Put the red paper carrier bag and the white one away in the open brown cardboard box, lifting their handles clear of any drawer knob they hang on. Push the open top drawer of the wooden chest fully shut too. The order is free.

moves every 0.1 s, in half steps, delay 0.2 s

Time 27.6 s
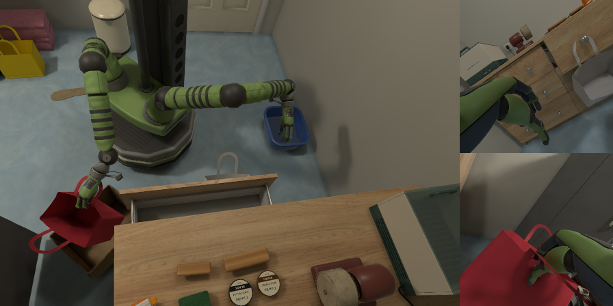C560 R398816342475593473457464417000t514532646i523545644m506547644e400721457 L621790439507594466482534592045t515489646i523429644m506428644e542716435

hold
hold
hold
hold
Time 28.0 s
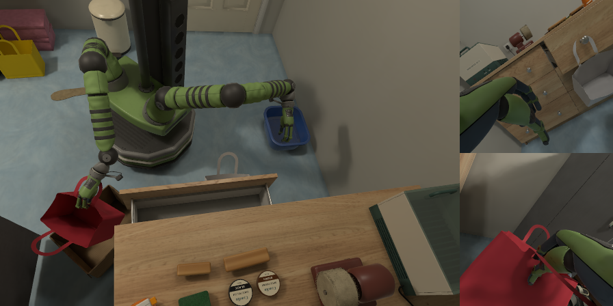C560 R398816342475593473457464417000t514532646i523545644m506547644e400721457 L621790439507594466482534592045t515489646i523429644m506428644e542716435

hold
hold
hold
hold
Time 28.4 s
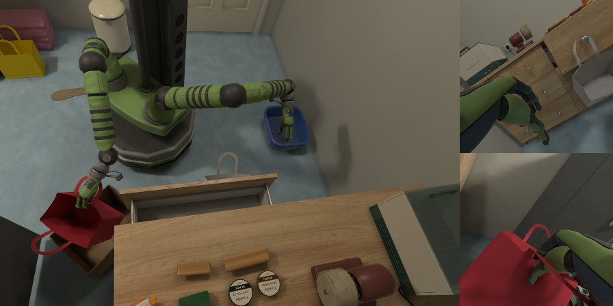C560 R398816342475593473457464417000t514531646i523545644m506547644e400721457 L621790439507594466482534592045t515489646i523429644m506428644e542716435

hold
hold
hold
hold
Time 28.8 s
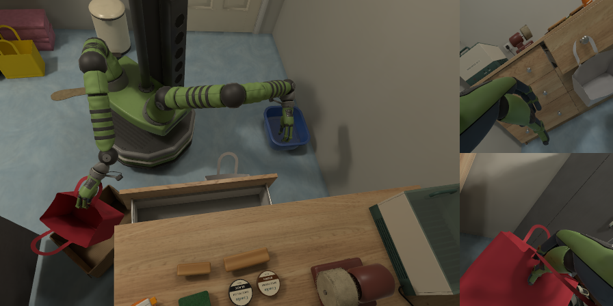C560 R398816342475593473457464417000t514532646i523545644m506547644e400721457 L621790439507594466482534592045t515489646i523429644m506428644e542716435

R511522490500512500500
R523548481500522500500
R527584482500524500500
R519610488
